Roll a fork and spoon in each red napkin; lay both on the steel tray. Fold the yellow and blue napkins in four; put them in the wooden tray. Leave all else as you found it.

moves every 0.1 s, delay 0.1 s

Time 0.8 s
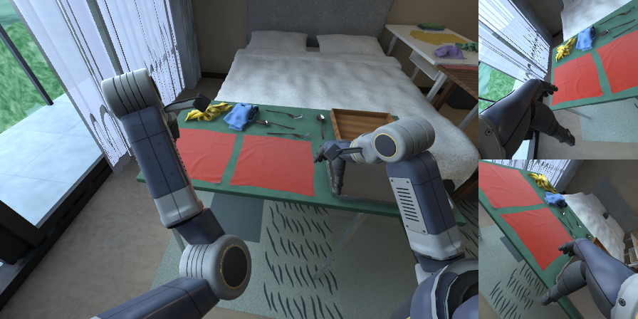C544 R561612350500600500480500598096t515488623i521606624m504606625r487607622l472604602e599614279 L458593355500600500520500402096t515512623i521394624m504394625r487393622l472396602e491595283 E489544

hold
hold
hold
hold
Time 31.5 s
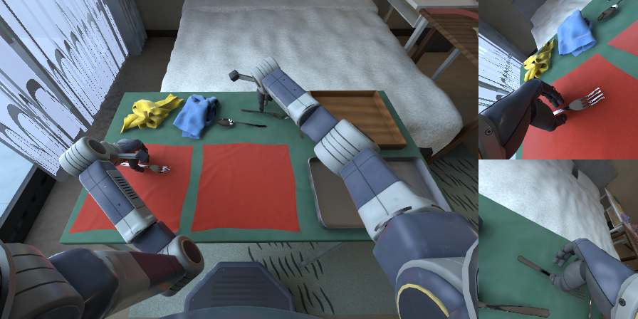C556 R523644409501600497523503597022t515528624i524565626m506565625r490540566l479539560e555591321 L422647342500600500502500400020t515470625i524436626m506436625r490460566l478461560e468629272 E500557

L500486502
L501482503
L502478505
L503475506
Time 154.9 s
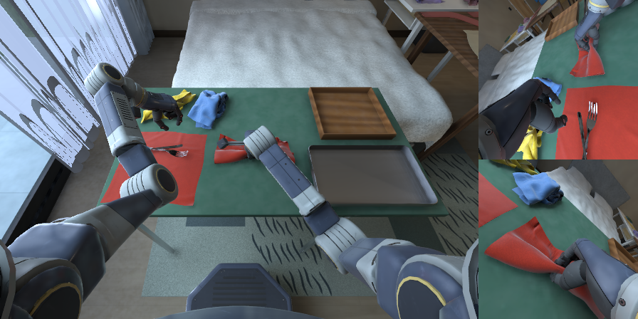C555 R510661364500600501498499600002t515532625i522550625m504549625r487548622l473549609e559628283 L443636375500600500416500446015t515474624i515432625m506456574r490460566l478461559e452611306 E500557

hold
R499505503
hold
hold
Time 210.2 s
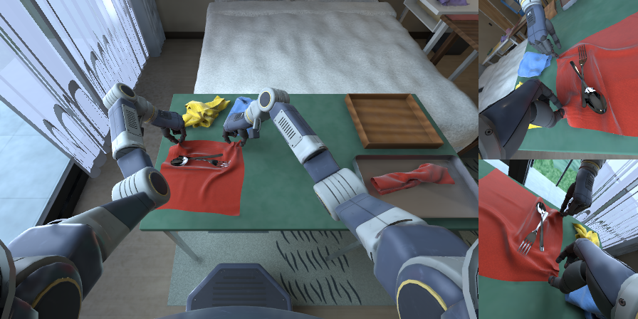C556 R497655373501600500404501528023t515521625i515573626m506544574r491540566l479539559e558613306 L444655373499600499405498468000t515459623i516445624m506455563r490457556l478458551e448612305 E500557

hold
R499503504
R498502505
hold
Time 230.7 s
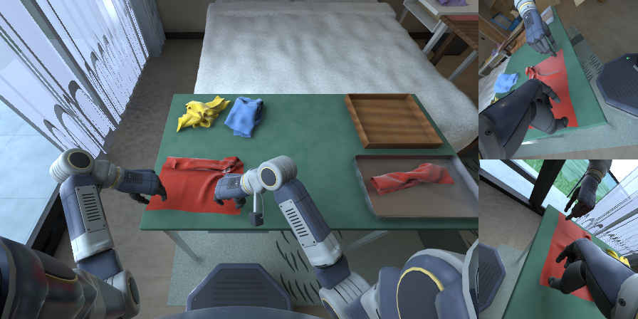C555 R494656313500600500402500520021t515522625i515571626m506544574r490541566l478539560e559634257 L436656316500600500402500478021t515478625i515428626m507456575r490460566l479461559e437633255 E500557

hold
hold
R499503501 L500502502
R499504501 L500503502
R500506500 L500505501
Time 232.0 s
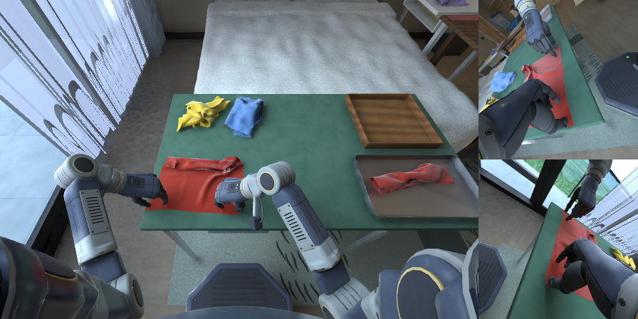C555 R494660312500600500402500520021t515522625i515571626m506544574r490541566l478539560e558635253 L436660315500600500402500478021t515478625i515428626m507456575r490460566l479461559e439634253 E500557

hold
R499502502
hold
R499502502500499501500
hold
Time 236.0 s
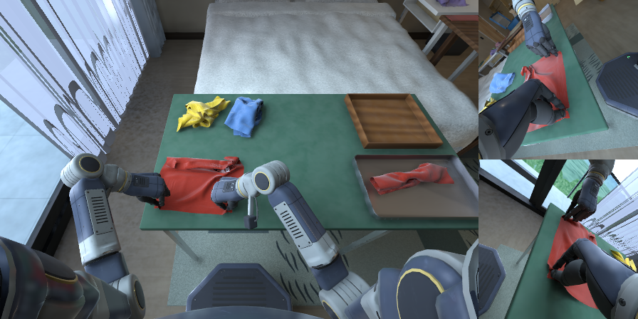C555 R490661313499600500402499520000t515537625i517550625m506544571r490541562l479539557e558634256 L438661316500600500402500478000t515460625i522449626m507456572r490460564l479460557e440634254 E500557

R499505501t503528489i505476489m500500497 Lt503474489m500500497r500500497l501500498
Rm500500497r500500497l500500498 Lm500500497r500500497l500500498
R499503503m500500497l500500498 L500501504m500500497r500500497l500500498
R499500504m500500497r500501497l500500498 L499499506m500500497r500500497l500500498
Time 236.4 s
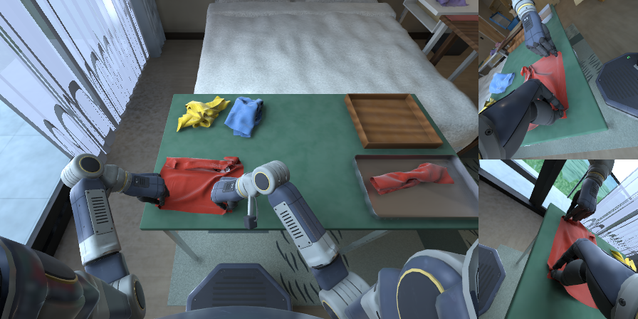C555 R490660313499600500402499520000t515537625i517550625m506544567r490541559l479539554e558634257 L438661316500600500402500478000t511460625i517448626m507456569r490460561l479461555e440634254 E500557

R500496505i505476488m500500497l500501498 L499495507m500500497l500499498
R501493506 L500492507m500500497r500499497l500499498
R501492507m500501498r499501499l500501499 L500491507m500500497
R501492507l500501499 L500492507m500500497l500499499
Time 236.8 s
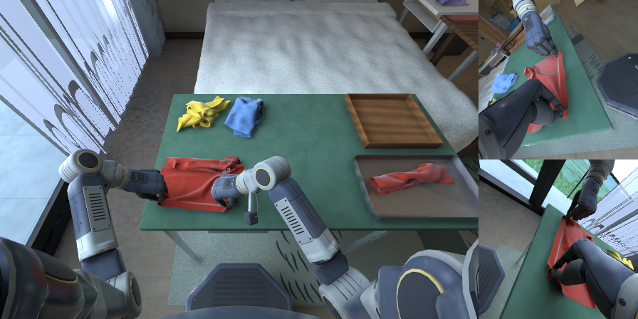C555 R491657315499600500402499520000t515537625i517550625m506544564r490542557l479540552e559634260 L438657318500600500402500478000t511460625i517448626m507456565r490459557l479460552e437633255 E500557

R500494506t503528489r499501499 L500493507m500499498r499499499l500499499
R500496505r500501499l500501499 L500495506
L499498504r500499499l500499499
R500501502 Lr500499499
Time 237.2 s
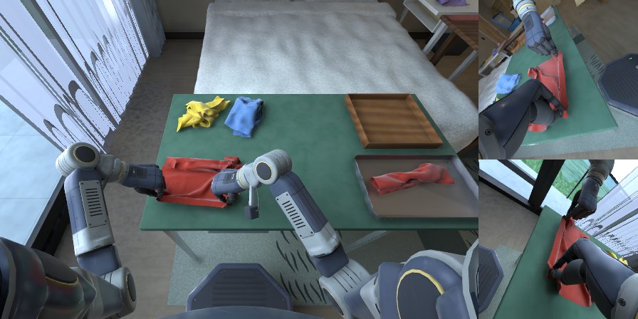C555 R491654316499600500402499520000t515538625i517551626m506545563r490543556l478541551e560634262 L438654319500600500402500478000t511460625i517448626m507455563r490458557l478458551e435633257 E500557

hold
hold
R500500504 L501499504r500499500
R500497507 L501496507
R501493510 L501493511
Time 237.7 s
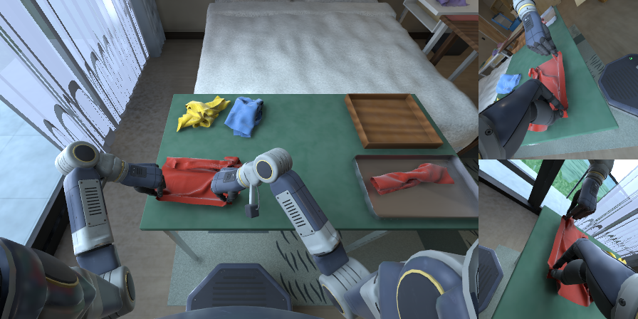C555 R491653318499600500402499520000t515538625i517551626m506545563r490543556l478542551e560634264 L438653320500600500402500478000t511460625i517448626m507455563r490457556l478458551e434633258 E500557

R501491512 L501491513
R501489514500501499500 L501488515500499500500
R501487516 L501486516
R502486517 L502486517
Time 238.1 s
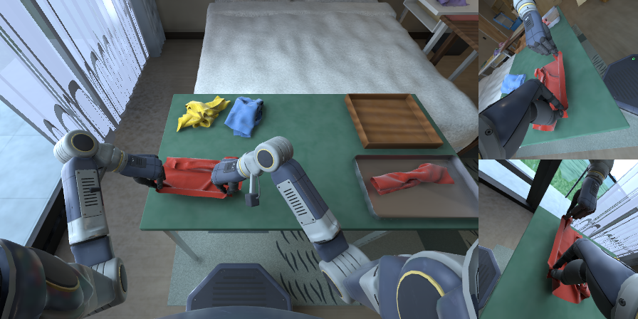C555 R491647323500600500402500521000t515538625i517551626m506545563r490543556l478541551e561632272 L439647326500600500403500477000t511460625i517448626m507455563r490457556l478458551e428631263 E500557

R502486517500501500500 L502486518
R502487518 L501487519500499500500
R501488519 L501488519
R501489520500501500500 L502489520500499500500
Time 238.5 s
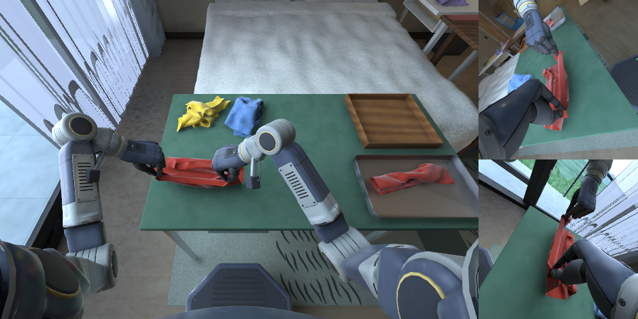C555 R492641330500600500402500522000t515538625i517551626m506545563r490543556l478542551e561629281 L439641333500600500403500476000t511460625i517448626m507455563r490457556l478458551e423627270 E500557

R502490520 L502489520501499500500e489495504
R502490520500501500500 L502489520501499500500e486493503
R502489520 L502489520500499500500e489493504
R502489520500501500500 L502489520500499500500e493494506
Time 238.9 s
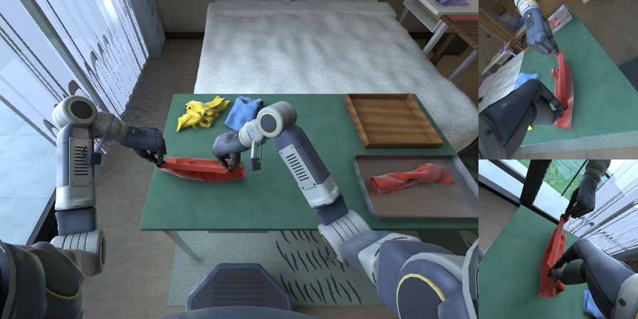C555 R493635338500600500403500523000t515538625i517551626m506545563r490543556l478542551e561625289 L440635341500600500403500475000t511460625i517448626m507455563r490457556l478458551e417622277 E500557

R502491521 L502491520500499500500
R501494521500501500500 L502494521500499500500
R502497522500501500500 L502497522500498499500
R502502523500501500500 L501502522
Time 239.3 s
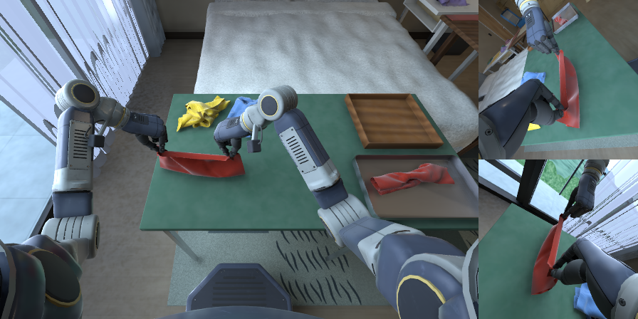C555 R493631346500600500403500525000t515538625i517551626m506545563r490543556l478542551e561621296 L440632349500600500404500473000t511460625i517448626m507455563r490457556l478458551e415618283 E500557

R501505523500501500500 L502505522500499500500
R501507524500501500500 L502506524
R502507524500502500500 L502507524500499500500
R502508523 L502508523500498500500
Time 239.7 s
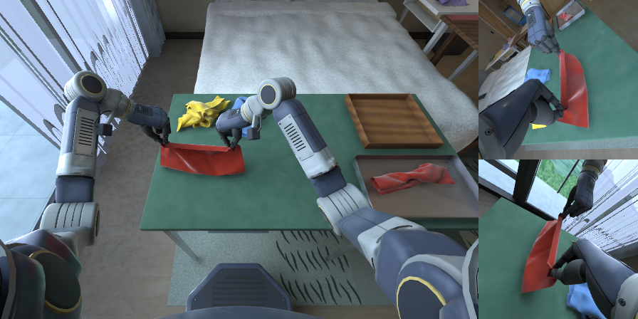C555 R494633355500600500404500527000t515538625i517551626m506545563r490543556l478541551e560617300 L441634358500600500404500471000t511460625i517448626m507455563r490457556l478458551e415614289 E500557

R502509523 L502509522
R501513521500501500500 L501512521501499500500
R501515520 L501515520501499500500
R501517519 L501517518500498500500
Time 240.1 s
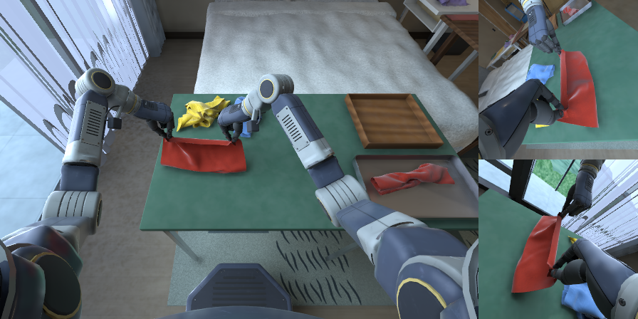C556 R494638364500600499404500528000t515538625i517551626m506545563r490543556l478542551e559615304 L441638366500600500405500469000t511460625i517448626m507455563r490457556l478458551e416612294 E500557

R501518518501501500500 L501517518
R501519518 L501518518500499500500
R502520517 L501519517500499500500
R501521515 L501521514
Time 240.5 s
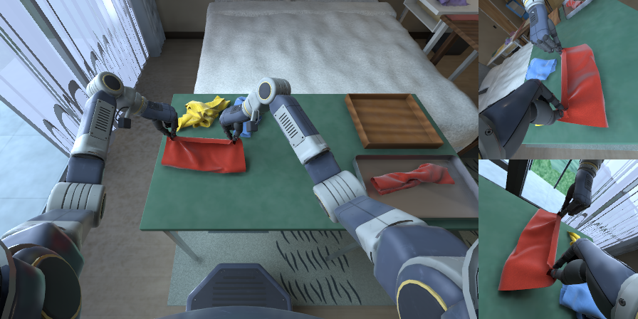C556 R495645370500600500404500529000t515538625i517551626m506545563r490543556l478541551e557613305 L442645372500600500406500467000t511460625i517448626m507455563r490457556l478458551e418610297 E500557

R501521513 L501521513501499500500
R500520510 L501520511
R500519508 L501519508
R501516507 L500516507
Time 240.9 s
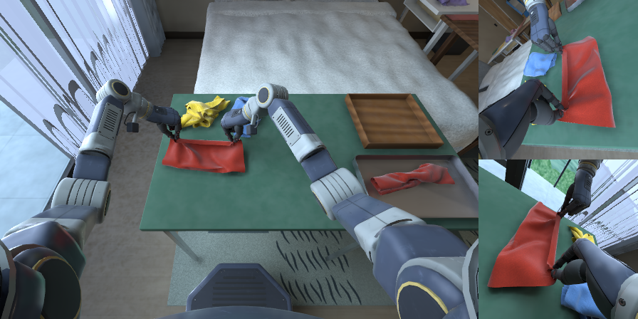C556 R495653373500600500404500529000t515538625i517551626m506545563r490543556l478541551e555613306 L442653375500600500406501466000t511460625i517449626m507455563r490457556l478458551e420609299 E500557

R501512506 L499512506
R500508505 L500507505
hold
hold
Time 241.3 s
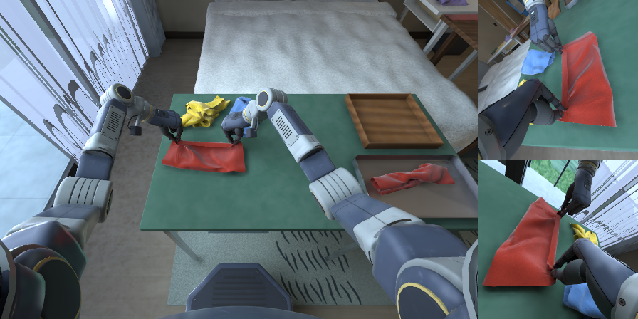C556 R495655374500600501404500529000t515538625i517551626m506545563r490543556l478542551e555613306 L442655376500600501406501466000t511460625i517448626m507455563r490457556l478458551e420609299 E500557

hold
R500504504 L499504504
R500505505 L499505505
R500507506 L499507505
R501508507 L499508505
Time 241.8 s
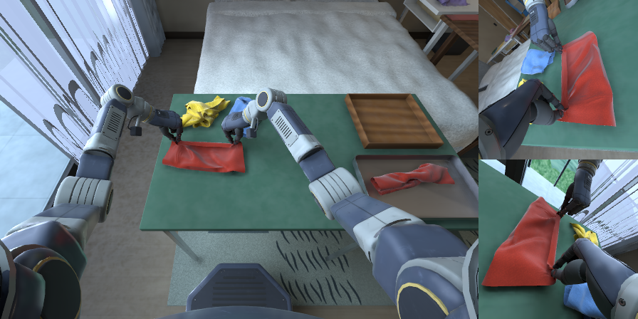C556 R495656375500600500404500529000t515538625i517551626m506545563r490543556l478542551e555612306 L442656376500600501406501466000t511460625i517448626m507455563r490457556l478458551e421609299 E500557

R501509507 L499508505
R501508507 L500508505
R500507507 L499507505
R500506507 L499506505
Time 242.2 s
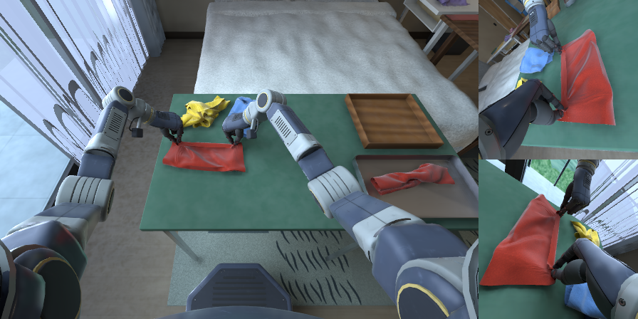C556 R495658376500600500404500529000t515538625i517551626m506545563r490543556l478541551e554612307 L442659376500600501406501466000t511460625i517448626m507455563r490457556l478458551e421609300 E500557

R501505505 L499505505
R501504504
hold
hold
hold
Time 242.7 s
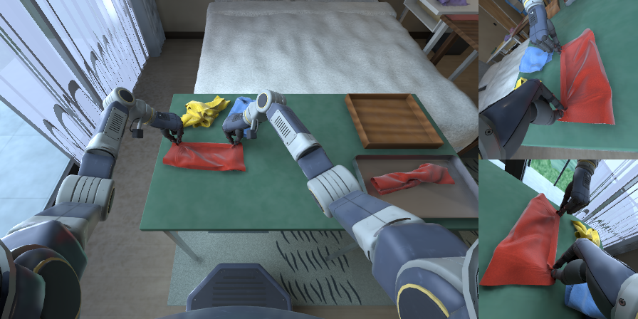C556 R495659376500600501404500529000t515538625i517551626m506545563r490543556l478541551e554611307 L442659376500600501406501466000t511460625i517448626m507455563r490457556l478458551e421609300 E500557

hold
R501503504
hold
hold
R501503504
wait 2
R501502504t502524490i504478490m500500501r500500501l500500501 L499502504t506478491i504521490m500500501l500500501
R502502505t501510495i501493496m500499505r500499504l501498502 L498502505t505492496i501507496m500501505r500500503l501502504
R503502505t501494498i499512500m500498508r500498508l501498505 L497502505t505508499i499489500m500502508r500502505l501502506
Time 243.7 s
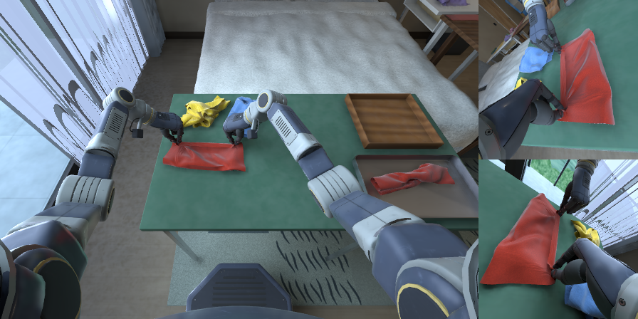C556 R496659376500600501404500529000t515538625i517551626m506545564r490542557l478541552e554612307 L441659377500600501406501466000t510459624i516447626m507455564r490457557l478459552e421609300 E500557

R503502505t500488499i498517500m500500506r500499506l501498507 L496502505t505514500i499485499m500500506r500503508l501502506
R503502505t500486500i498516499m500501504 L496502505t504516501i498484500m500500503r500502506l500501504
Rt500492501i499508500m500500502r500500502 L498502505t501509501i499492500m500500502r500501505l500501503
R501502505m500500502r500500502l500500502 L498502505t500503500m500500502r500500502l500500502
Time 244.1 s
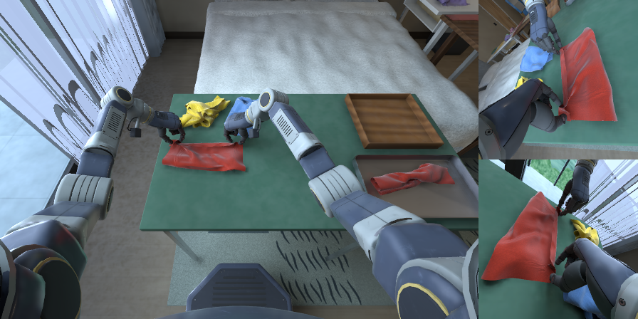C556 R497658377500600501404500530015t515526624i515568625m506544571r490541564l479539558e555611307 L440658377500600501406501466015t515474624i515432625m507456571r490460565l478461558e421608300 E500557

R502502505m500500502 L498502505i500501500m499500502
Ri500499500m500500502r500499501 Lm499500502
Rr500499501
Lm500500502
hold
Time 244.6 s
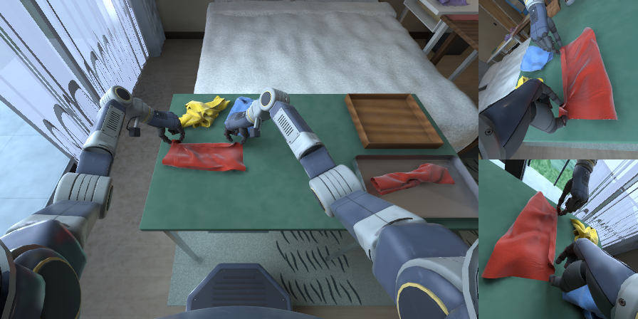C556 R498658377500600501404500529015t515526625i515568625m507544574r490540566l479539560e555611307 L440658377500600501406501466015t515474624i515432625m506457574r490460566l478461560e421608301 E500557

hold
hold
hold
L500503503
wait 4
R500499504 L499499504
R500494503 L498494504
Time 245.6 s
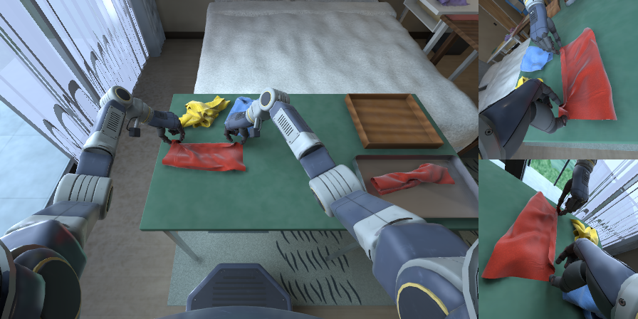C556 R498658377500600500404500529015t515526625i515568625m507544574r490540566l479539560e555611307 L440658377500600501406501466015t515474624i515432625m506457574r490460566l478461560e420608300 E500557

R499489502 L497489503
R499488501499501500500 L496486502
R498487501499502500500 L492485500
R497488500500503500500e510509490 L488485498499498500500
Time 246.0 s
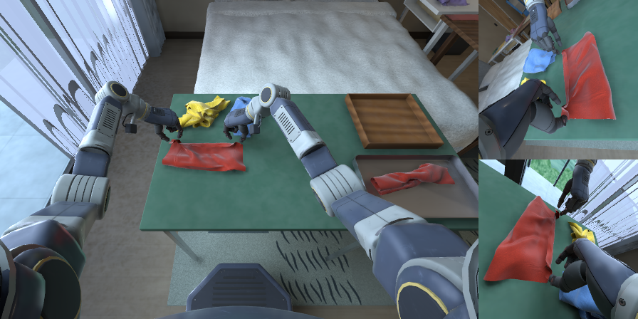C556 R497652376500600500405500530015t515526625i515568625m507544574r490540566l479539560e556611307 L438652376500600501406501466015t515474624i515432625m506457574r490460566l478461560e418608300 E500557

R495491498500505500500 L484486495499497500500
R494494496499506500500 L481488493499497500500
R493496495499506500500 L480489493500497500500
R494497496500506500500 L480490493500497500500
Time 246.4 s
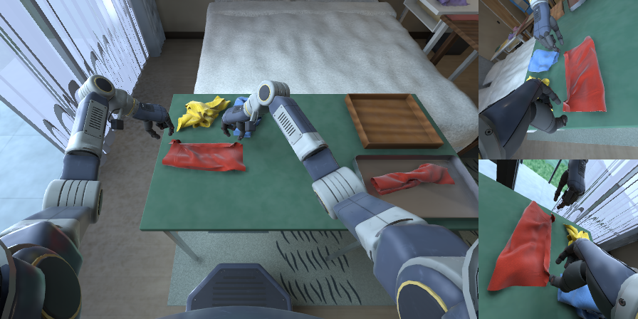C556 R495647374500600500407500538015t515526625i515568625m507544574r490540566l479539560e557613305 L431645372500600500407500462015t515474624i515432625m506457574r490460566l478461560e415609296 E500557

R494497496500507500500 L480490493499497500500
R494497496500507500500 L480490493499497500500
R493497496500506500500 L479489493499497500500
R493496496500506500500 L479489493499497500500
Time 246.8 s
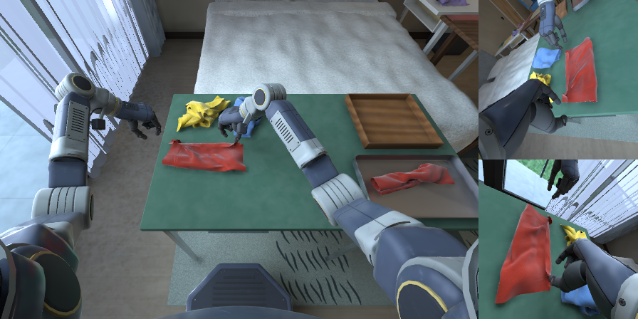C556 R492645371500600500412500547015t515526625i515568625m507544574r490540566l479539560e557616303 L422640368500600500409500458015t515474624i515432625m506457574r490460566l478461560e411609293 E500557

R494496495499506500500 L479489493500497500500
R494496496499506501500 L480490493500497500500
R494497496500506500500 L480490493499497500500
R494497496500506500500 L480489493499497501500
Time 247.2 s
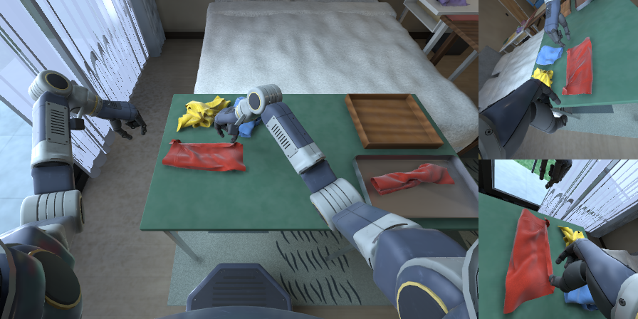C555 R490642368499600500417500555015t515526625i515568625m507544574r490540566l479539560e556617301 L413635363500600500412500453015t515474624i515432625m506457574r490460566l478461560e408608290 E500557

R495497496499506500500 L482490494500497501500
R496498497499505500500 L485492495500498500500
R497499498500504500500 L488494497
R497500500 L491496499499499500500
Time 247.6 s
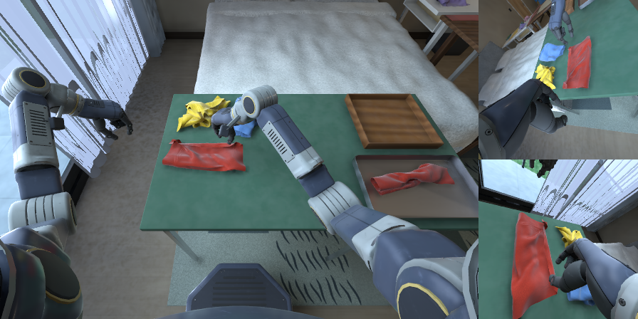C555 R488640365500600499422500562015t515526625i515568625m507544574r490540566l479539560e555618300 L406630359500600500413500450015t515474624i515432625m506457574r490460566l478461560e405607288 E500557

R498501501500501500500 L496499501
hold
hold
hold
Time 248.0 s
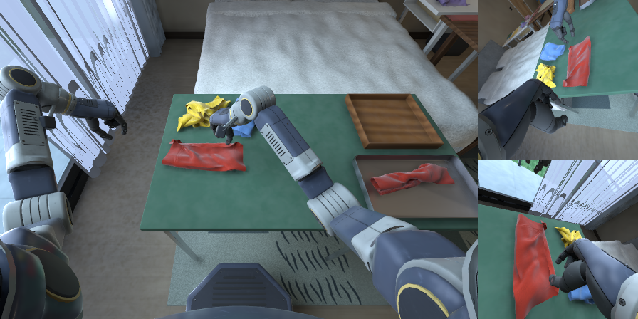C555 R487640364500600500423500564015t515526625i515568625m507544574r490540566l479539560e555618300 L404629359500600499414499449015t515474624i515432625m506457574r490460566l478461560e405607288 E500557

hold
hold
R500502503 L500501504
hold
R500502503
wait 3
Lt500504501i500495501m500500504r500500501
Lt499515502i500483502m499498519r500502512l501502505
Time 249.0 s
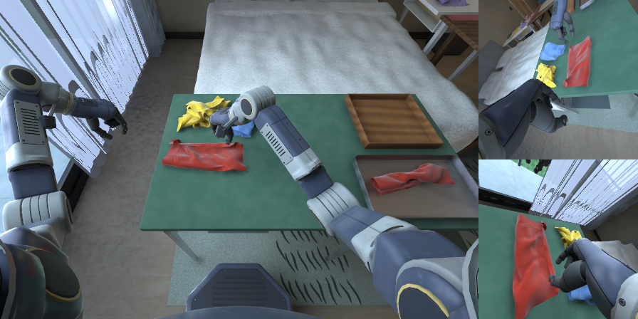C555 R487640365500600500423500564015t515526625i515568625m507544574r490540566l479539560e555618300 L404629359500600499414499449015t515474624i515432625m506457574r490460566l478461560e405607288 E500557

Lt500528501i503472501m498478541r498488541l501500525
Lt500531498i504471498m498445544r497461553l497476545
Lt500524497i503482497m499447529r496436539l492441538
Li503490498m500462509r500452515l492438516
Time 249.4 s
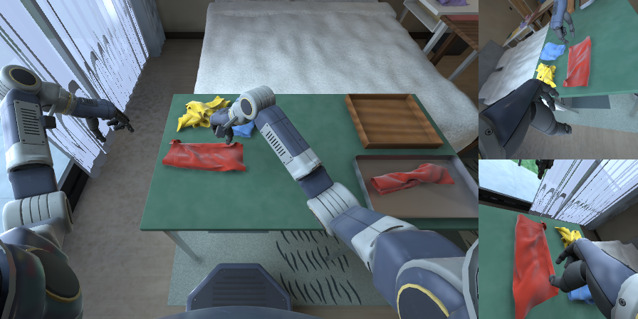C555 R487640365500600500423500564015t515526625i515568625m507544574r490540566l479539560e555618300 L404629359500600499414499449078t515504625i518401626m504421623r488437617l478451599e405607288 E500557

Lt500505499m500483500r501476501l496463498
Lr501488498l500488495
R501502502 Lt500496501i501507501m500504499r500501499l501507503
R506501502500501500500 L504502503500498500500t500489501i501516501m500512500r500509499l501505502
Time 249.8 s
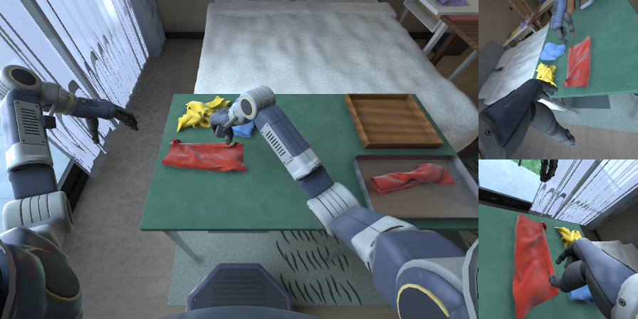C555 R487640365500600500423500564015t515526625i515568625m507544574r490540566l479539560e555618300 L404629359500600499414499449096t515512623i521395624m504395625r488397622l472400604e404607288 E500557

R512500501500503500500 L508502503500496500500t500488501m500512500l500506503
R519499501499505500500 L513503502500494500500t500487500i500505500m500511500r500510500l500505502
R524497500499506500500 L516503502500493499500t500495500i500504500m500505500r500505500
R530496500500507500500 L520504502500491499500t500495500m500504500
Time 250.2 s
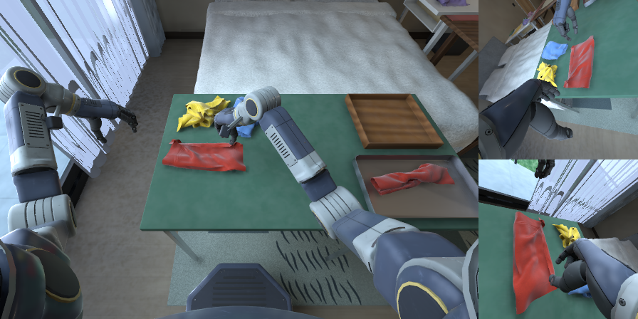C555 R493639364500600500427500568015t515526625i515568625m507544574r490540566l479539560e558620297 L408629359500600499417499444073t515497624i521409625m504410625r488410622l472408608e407611286 E500557

R533496499500508499500 L522504503501490500500t500494500i500504500m500501500r500501500e509520480
R534495500500508499500 L524504502501490500500t500497500i500501500m500502500
R535495500500508500500 L524504502500490500500m500501500
R535495499499508500500 L525505502500489499500t500501500
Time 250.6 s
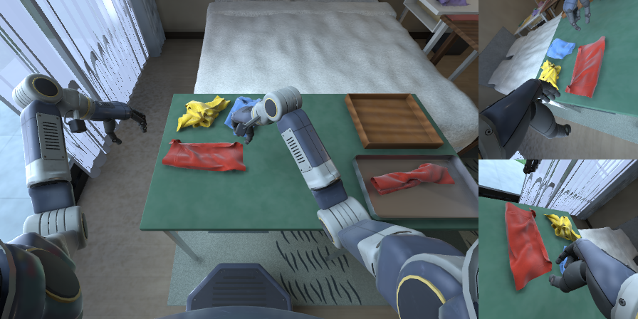C555 R507636364500600500435500576015t515526625i515568625m507544574r490540566l479539560e562624292 L418630359500600500427500432065t515493624i521413625m504412625r488412622l472410609e412616283 E500557

R534496499499509500500 L526506501500488499500
R534498499500509499500 L529508500500487500500
R534499498500510499500 L531510500500486500500
R534499497499510500500e508508480 L533511499500485500500
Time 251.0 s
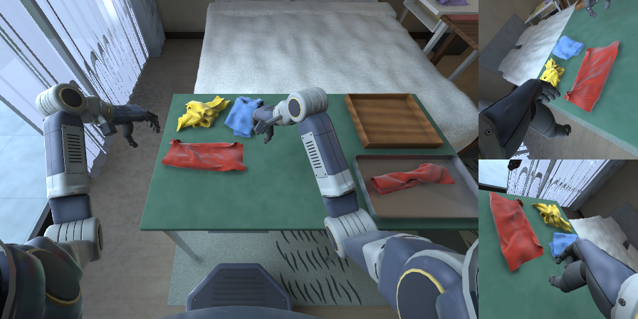C555 R522633362500600500446500584015t515526625i515568625m507544574r490540566l479539560e565626286 L430633359500600500441500419066t515493624i521413625m504413625r488412622l472410609e419623278 E500557

R534499498499510500500 L534512499500485500500
R534500498500510500500 L534512499500485500500
R534500498500510500500 L534512499500485500500
R534500498499510500500 L534512499500485500500
